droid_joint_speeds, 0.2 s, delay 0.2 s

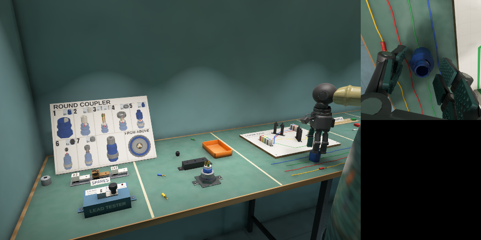R joints 100 105 78 115 87 90 -29, 451 -685 67, -1 0 -100, 63 -77 -1, 55. Torso joints 585. Camera 127 358 496, 72 -62 -31, -65 -76 -2

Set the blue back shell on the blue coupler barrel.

[-0.03, -0.01, -0.10, -0.02, -0.04, -0.13, 0.00, 0.51, 0.000]
